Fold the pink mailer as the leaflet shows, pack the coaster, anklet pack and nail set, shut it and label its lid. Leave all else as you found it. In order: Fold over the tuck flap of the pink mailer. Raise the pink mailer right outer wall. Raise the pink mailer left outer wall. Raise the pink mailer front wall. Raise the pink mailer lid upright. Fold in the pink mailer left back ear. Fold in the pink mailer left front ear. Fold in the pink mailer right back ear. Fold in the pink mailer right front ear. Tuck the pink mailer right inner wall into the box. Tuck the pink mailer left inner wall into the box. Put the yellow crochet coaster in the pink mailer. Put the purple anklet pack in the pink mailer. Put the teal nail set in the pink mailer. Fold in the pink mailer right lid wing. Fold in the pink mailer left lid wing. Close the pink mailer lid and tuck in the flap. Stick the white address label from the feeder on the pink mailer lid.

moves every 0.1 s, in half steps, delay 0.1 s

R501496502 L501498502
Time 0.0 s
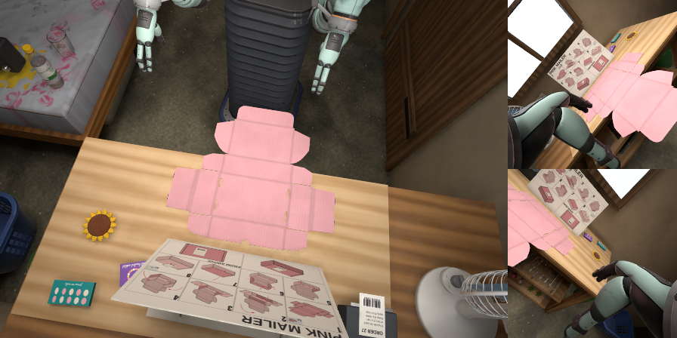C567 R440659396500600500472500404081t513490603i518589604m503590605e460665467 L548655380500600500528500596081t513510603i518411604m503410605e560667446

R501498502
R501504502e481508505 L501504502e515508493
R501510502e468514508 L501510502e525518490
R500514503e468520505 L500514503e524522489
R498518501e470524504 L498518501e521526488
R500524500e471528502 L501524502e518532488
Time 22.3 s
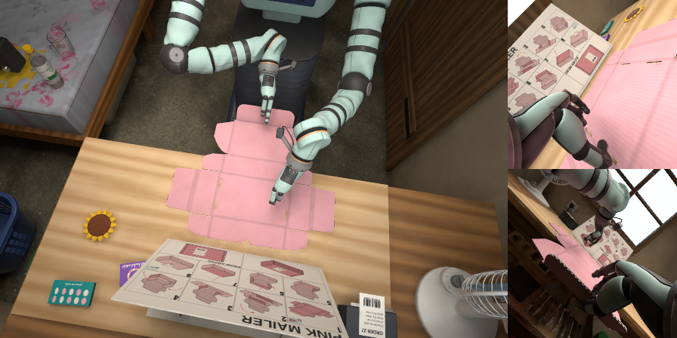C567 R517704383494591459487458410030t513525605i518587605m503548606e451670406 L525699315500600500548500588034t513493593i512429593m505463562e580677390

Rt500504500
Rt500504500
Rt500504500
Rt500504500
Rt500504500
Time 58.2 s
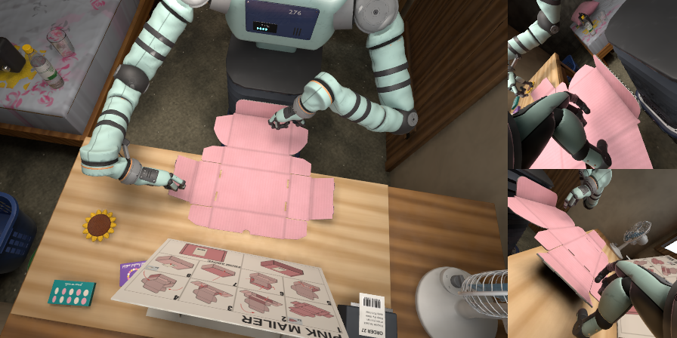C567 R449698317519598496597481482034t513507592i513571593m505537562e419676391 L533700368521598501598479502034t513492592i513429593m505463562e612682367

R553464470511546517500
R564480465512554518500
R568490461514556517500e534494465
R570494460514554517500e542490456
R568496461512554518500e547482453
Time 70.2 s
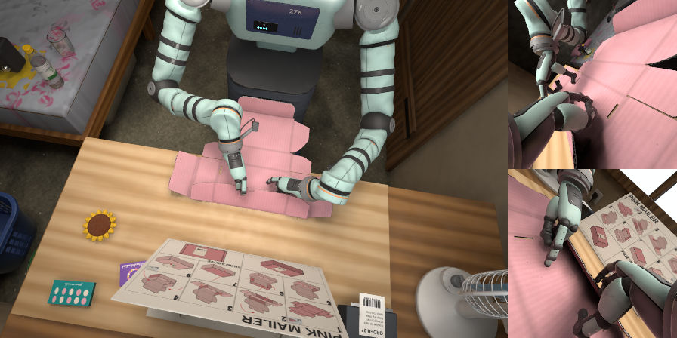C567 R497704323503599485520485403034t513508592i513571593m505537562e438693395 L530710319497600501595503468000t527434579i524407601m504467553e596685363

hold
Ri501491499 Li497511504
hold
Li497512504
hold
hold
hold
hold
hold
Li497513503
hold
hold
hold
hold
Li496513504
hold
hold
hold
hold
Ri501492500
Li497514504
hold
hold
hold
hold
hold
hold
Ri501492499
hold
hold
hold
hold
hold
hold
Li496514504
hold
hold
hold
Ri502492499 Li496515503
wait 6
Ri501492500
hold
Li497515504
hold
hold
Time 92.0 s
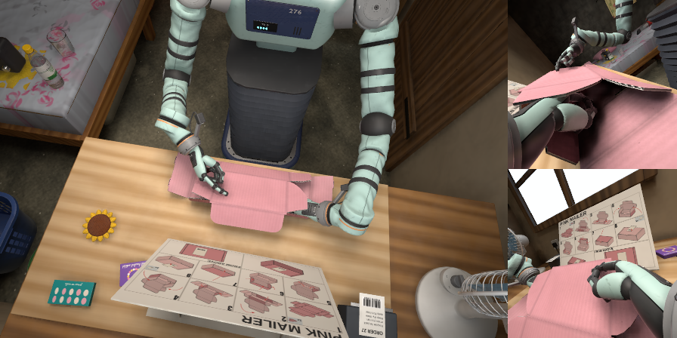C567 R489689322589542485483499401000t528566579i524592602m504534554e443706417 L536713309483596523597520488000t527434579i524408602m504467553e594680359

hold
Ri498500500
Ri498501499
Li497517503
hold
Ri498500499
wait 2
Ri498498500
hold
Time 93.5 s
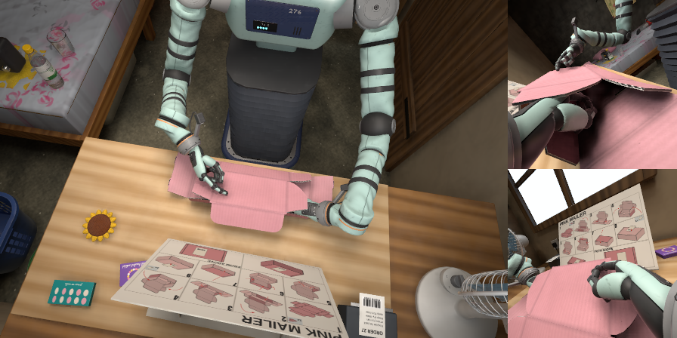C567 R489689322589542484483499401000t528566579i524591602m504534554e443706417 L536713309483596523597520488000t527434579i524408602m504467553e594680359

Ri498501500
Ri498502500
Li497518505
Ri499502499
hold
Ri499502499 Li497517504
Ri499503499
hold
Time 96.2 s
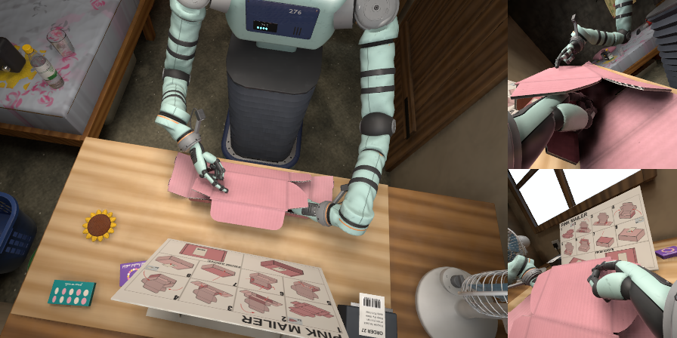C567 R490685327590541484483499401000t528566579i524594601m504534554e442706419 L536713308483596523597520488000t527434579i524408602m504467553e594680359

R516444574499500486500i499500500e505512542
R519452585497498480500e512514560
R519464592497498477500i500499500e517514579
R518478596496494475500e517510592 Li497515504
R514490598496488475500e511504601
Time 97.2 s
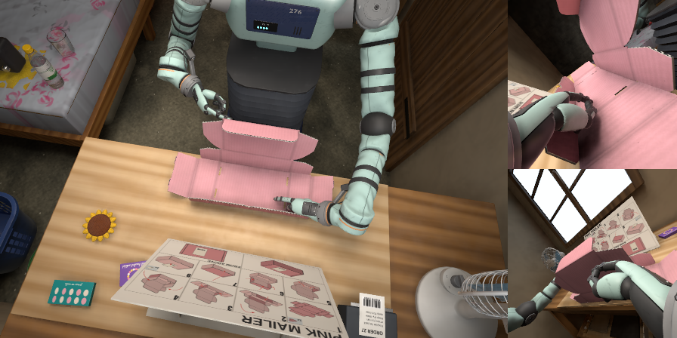C567 R484676371599511494494499400000t528566579i524592602m504534554e439703464 L536713309483596523597520488000t527434579i524408602m504467553e594680359

R391506518496480527500e398450500 Li498516504
R413504506491474540500
R433504497489470547500
R445504492490468552500
R451504493488468553500
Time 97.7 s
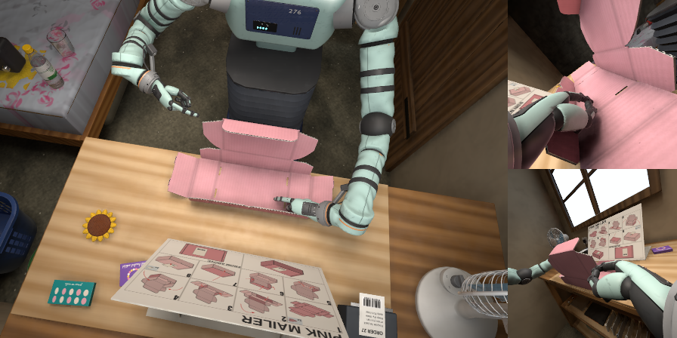C567 R461680373587548515520494402000t528566579i524592602m504534554e413688457 L536713308483596523597520488000t527434579i525408602m504467553e594681359

R454506493488470553500e440446451 Li497515504
R457506494488472553500e451448455
R462504494491476543500e461456464
R475502497494482531500
R489500499497490515500
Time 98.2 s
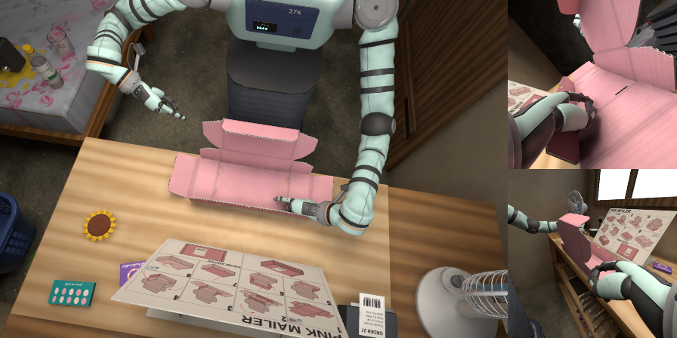C567 R449682372557578526543499410000t528566579i524592602m504534554e402677448 L536713308483596523597520488000t527434579i524408602m504467553e594681359

R497498500499498506500
hold
R503496500500500500500
R502498499498498501500 L504508502
R503504490494488505500 L504490502i497514504
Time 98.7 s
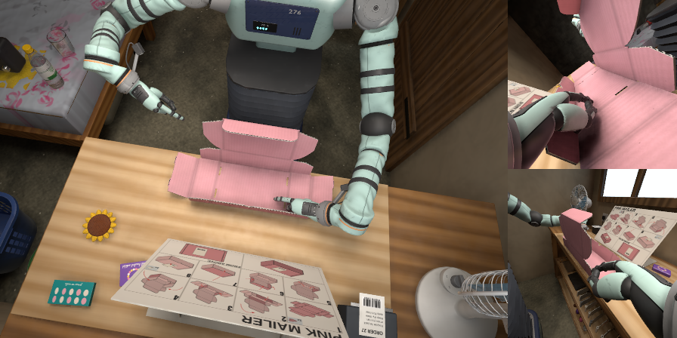C567 R448683372552581526546500411000t528566579i524592602m504534554e400675446 L536712308483596523597520488000t527434579i524408602m504467553e594681359

R502512480487476510500 L499470506495502491500
R500518472478464515500 L479460519485502484500i497512503
R499520467472456520500 L456458535474500477500i500500499
R499522467471452521500e515516435 L442468543469500474500i502491498e485506504
R499524467471452521500e519518437 L444482542470502475500i503489497e474506503
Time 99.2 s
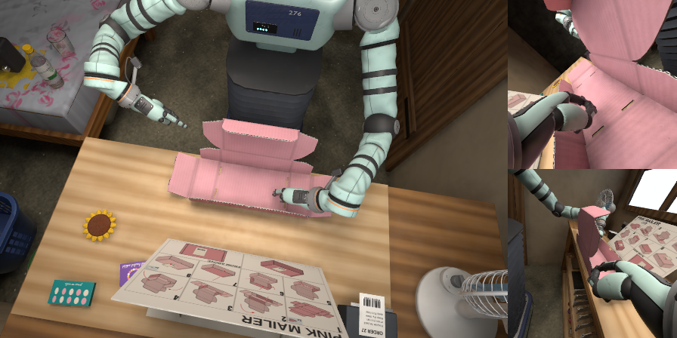C567 R447688364533591524571493430000t528566579i524592602m504534554e401677437 L530705313497599510599504486000t527434579i521421606m504467553e596680359

R500526464471452521500e518514439 L466508525482502484500i502491498
R500526464472452522500e518512442 L489528509i501493498
R500524464472452522500e520512448 L501530502
R502524468474456518500e522512454 L504524502
R513530474480468513500e528522465 Li500500499
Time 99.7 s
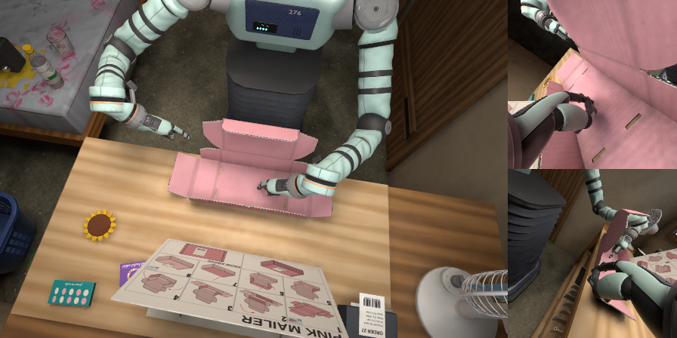C567 R446696354506600507596496472000t528566579i524592602m504534554e405680421 L524708316507600499599493485000t527434579i524408603m504467553e592683360

R522538480487480510500e531530475 Li500500499
R526540484494490505500e533530484 L498514501i501500499
R527536489 Li501501500
R518520496
R506504501
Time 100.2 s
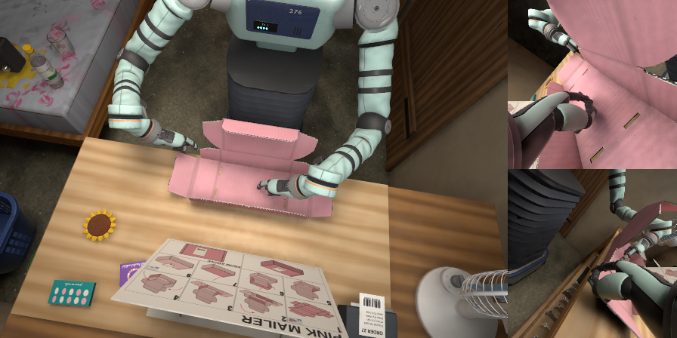C567 R452706349500600500599500486000t528566579i524592602m504534554e414688416 L524709317504600499599496485000t527434579i524408601m504467553e592684361

hold
hold
R520500497
R538502490500500503500 Li501500501
R531498475499502506500
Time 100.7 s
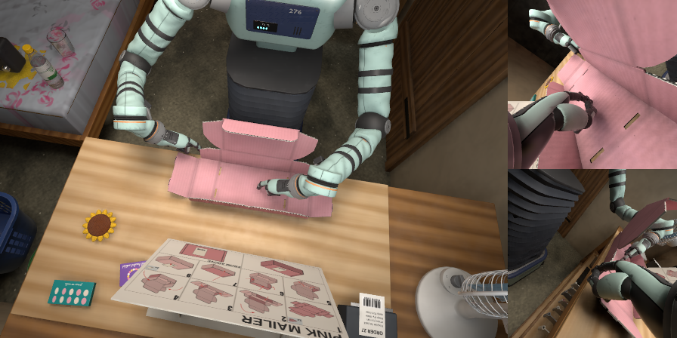C567 R456707348499600500599501485000t528566579i524592602m504534554e416689414 L524709317504600499599496485000t527434579i524408601m504467553e592684361

R513492459501502507500 Li501501501
R507490451502502506500i500501499e517490448 Li501500501
R509492450501502504500
R519496454498502501500i499501499
R529496459498504501500 Li502499500
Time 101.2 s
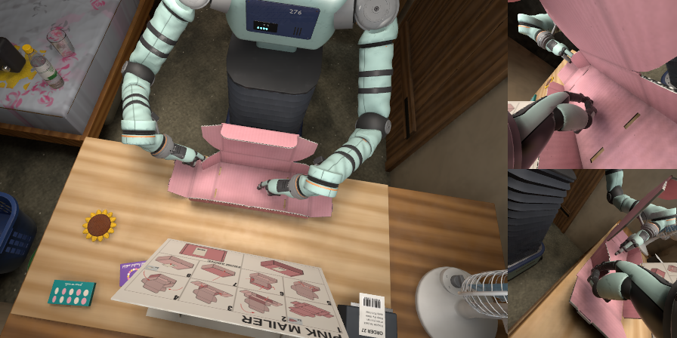C567 R459706337495600501599506484000t528566579i525592602m504534554e419687403 L524709317504600499599496485000t527434579i524408603m504467553e592684361

R538496470 Li501501500
R546496481
R551496493499498498500i499501500e532508479
R550498501499492498500e530510484 Li501500500
R547500508499480498500e526504482
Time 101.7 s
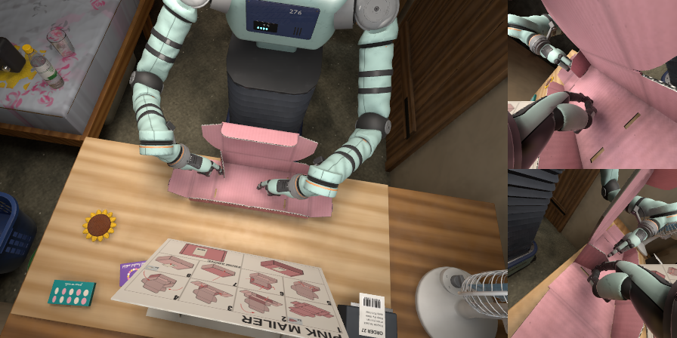C567 R473706331494600501599506485000t528566579i523591602m504534554e428687394 L524709317504600499599496485000t527434579i524408602m504467553e592684361

R543502509500470500500i500502500
R533502509500470500500
R522504511500474500500i501502499 Li501500500
R511500507500484500500
R502498503i502501499 L500512503
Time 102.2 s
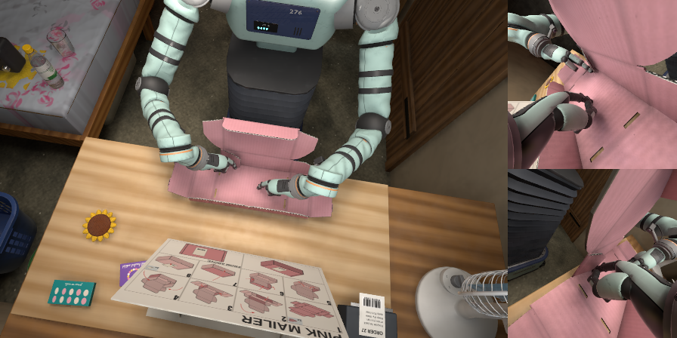C567 R481707333494600499599506509000t528566579i523592602m504534554e432686390 L524709317504600499599496485000t527434579i524407602m504467553e592684361

hold
hold
hold
hold
R488496497500512500500 Li501501500
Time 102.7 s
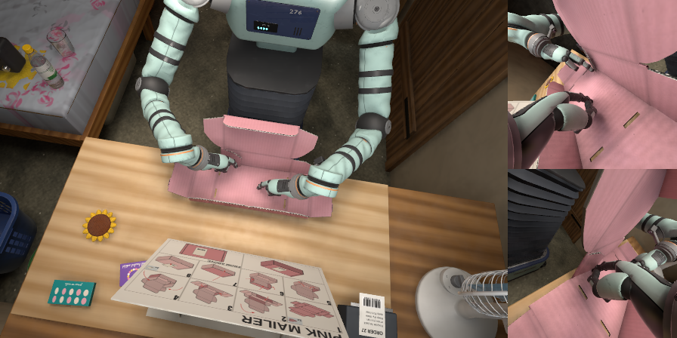C567 R481707333494600499599506509000t528566579i524593602m504534554e432686390 L524709317504600499599496485000t527434579i524407602m504467553e592684361

R477494493499526498500
R467494491499530498500 Li501502500
R457494491500530500500e487506516
R445494495500522500500i500499500e481502518
R437492494500514500500e476492514
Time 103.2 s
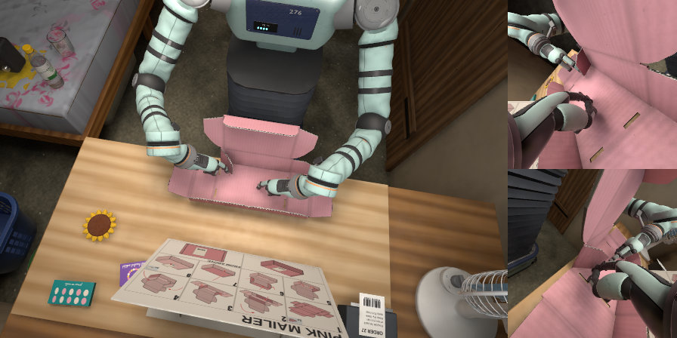C567 R471705331495600500599505485000t528566579i525593601m504534554e427687395 L524709317504600499599496485000t527434579i524407601m504467553e592684361

R439468477500514497500e475476494 Li501501501
R442442456499516496500e479460473
R444428442498520494500e484450461
R448432434498524494500e493450459 Li501503501
R463466435498530497500e511472466
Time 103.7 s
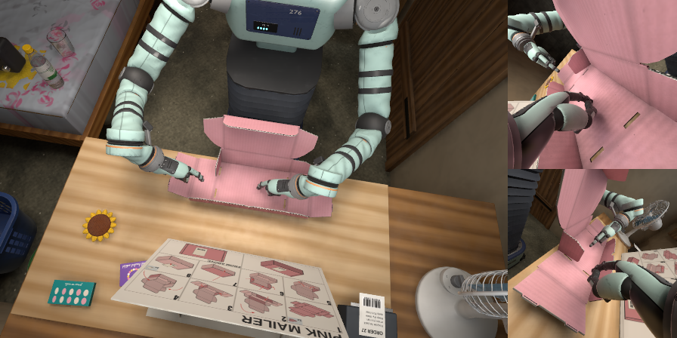C567 R455692319500600500595500468000t528566579i525592601m504534554e422676389 L524709317504600499599496485000t527434579i524407601m504467553e592684361

R478506441497534500500
R493542465498524501500 Li500503502
R501562492
R505564509500500503500
R505552519501494504500
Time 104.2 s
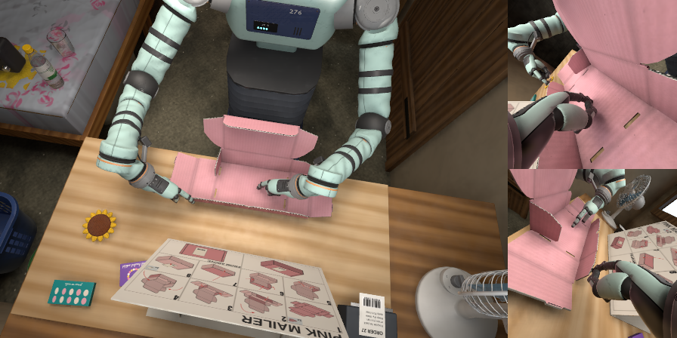C567 R452701311500600500588500452000t528566579i525592601m504534554e426679387 L524709317504600499599496485000t527434579i524407602m504467553e592684361

R511528533502488506500
R515504542503480508500i499499501 Li501502501
R526496538502474506500e501506504
R538498531501472502500i500499501
R548500518502474499500i501500500 Li500503501
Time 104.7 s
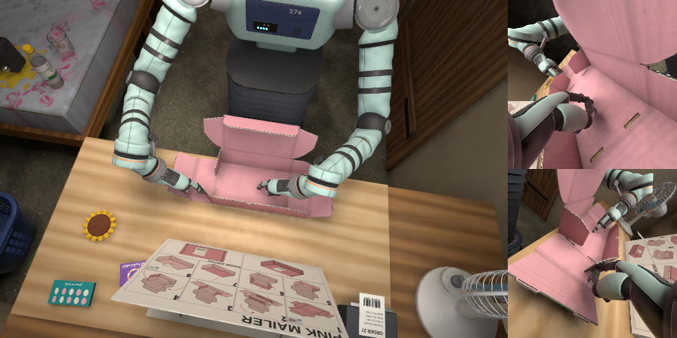C567 R457706320494600501594506468000t528566579i523591602m504534554e426683392 L524709317504600499599496485000t527434579i524407602m504467553e592684361

R551498506502478499500
R547498495500486500500i502502499
R548498487 Li500503500
R545500479500510500500i501503499 Li500502500
R538500474499522498500
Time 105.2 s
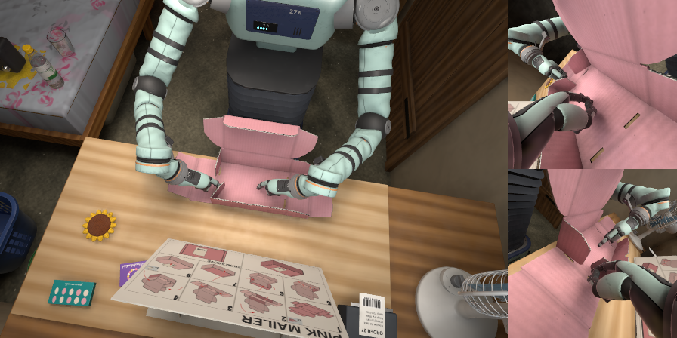C567 R470706319494600501598506480000t528566579i525591602m504534554e431683388 L524709317504600499599496485000t527434579i524408602m504467553e592684361

R528502475499526498500
R519502479500524500500e526508494 Li500503501
R508500488500516500500
Li501504502
Li501503502
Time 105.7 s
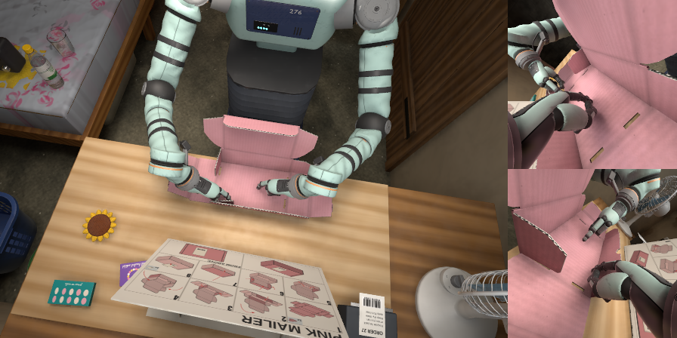C567 R476707314495600502592506462000t528566579i525593602m504534554e437684385 L524709317504600499599496485000t527434579i524407601m504467553e592684361

Li501504502
R497498502500498500500i499501500 L501508502
R492496512500488500500 L500492503
R483494521500476500500 L504470502
R467494529500474500500 L526450494499500498500i500503501
R457490532500478500500 L551444490500500503500i499499499
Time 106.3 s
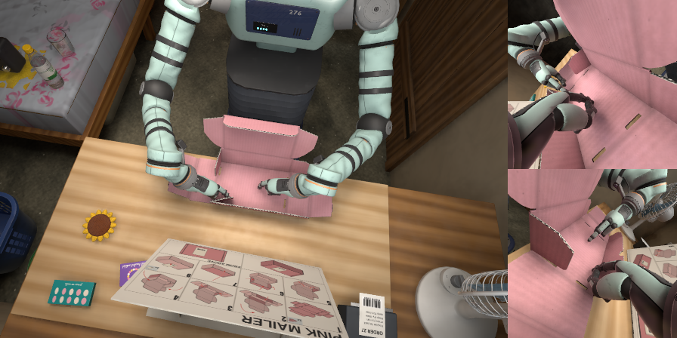C567 R474706316495600501595506470000t528566579i524594602m504534554e435684386 L524706316506600499599494485000t527434579i525410603m504467553e593682360

R453480527500488500500i499499500 L577444485501500504500i499497499
R454466519i500499500 L597446484502500506500
R476436511500498500500 L607456494502500506500e571480512
R507412505501496502500 L613468510501500504500e575488527
R555432505 L614480527e581490540
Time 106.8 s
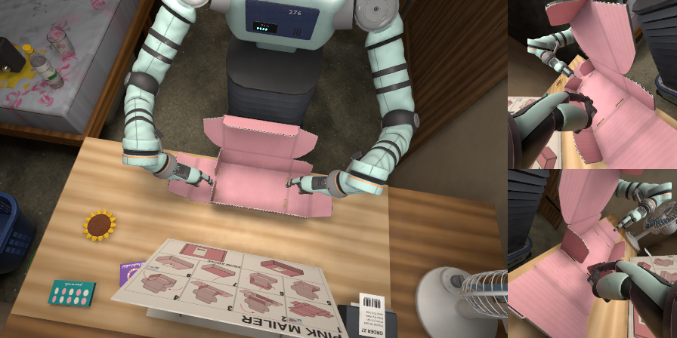C567 R464698321495600500598505481000t528566579i524593602m504534554e425679388 L546692313501600499599498486000t527434579i524408602m504467553e610675360

R592468506501496502500 L609492544501502502500e581494553
R599510506501494502500 L588518565e572512568
R587542503 L559540578e555528576
R555566502 L522552567e524538563
R524574501 L492554547e497542541
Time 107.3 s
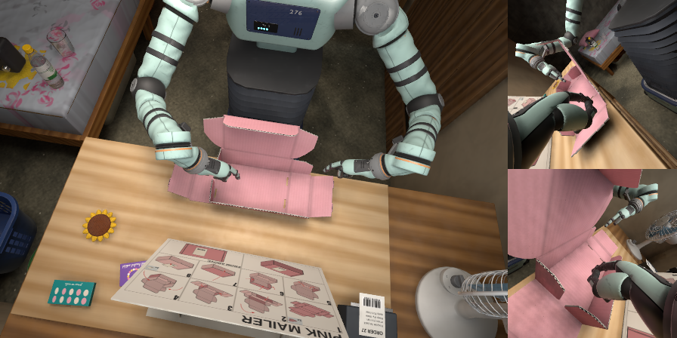C567 R486696322492600501599508485000t528566579i524593602m504534554e436681382 L571696328500600499599500485000t527434579i524408602m504467553e631679380

R506562501 L474550526
R498542501 L469540509
R498530501 L480520503
R500522503
hold
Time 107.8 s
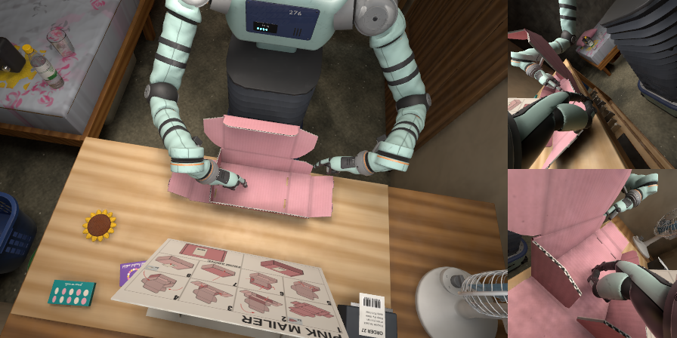C567 R488708322494600500599506485000t528566579i524593602m504534554e439686386 L566706333500600499599500485000t527434579i524408602m504467553e627685383

R500518503e512508503
Ri501498501
hold
Ri501497501
hold
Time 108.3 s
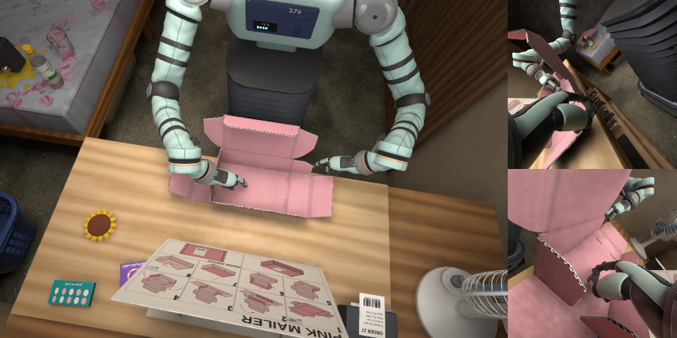C567 R487709322497600500599503484000t528566579i524594601m504534554e440687386 L566706333500600500599500485000t527434579i524408602m504467553e627686383

Ri501496501 L502498499
L503498498
Ri501496502
hold
L500498500
Ri501495502
L488500502
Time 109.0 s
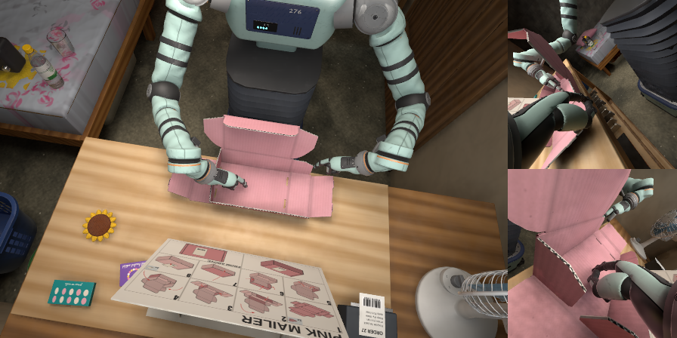C567 R488709322497600500599503484000t528566579i524594601m504534554e440687386 L566706333500600499599500485000t527434579i524408602m504467553e627685383

L468502505
L462500494500498497500
Ri501495502 L470494472499498493500
R501514502 L478490456499498493500e467490455
L480490452499498496500
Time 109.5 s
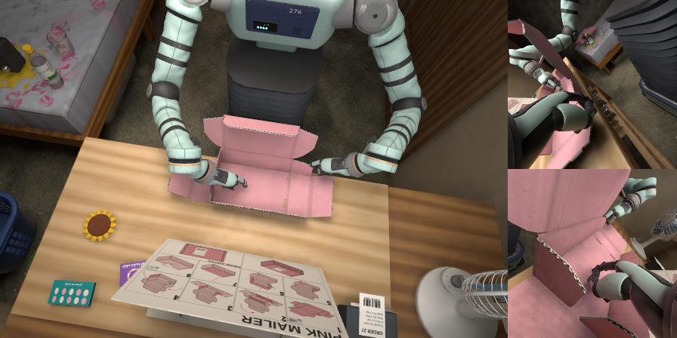C567 R488709322497600500599503484000t528566579i524593602m504534554e440687386 L559706329504600500599496486000t527434579i524408602m504467553e621685376

Ri501494502 L475492456498498497500
L464492462499498498500
L456494474500496500500
Ri500495502 L450494489
L450494501
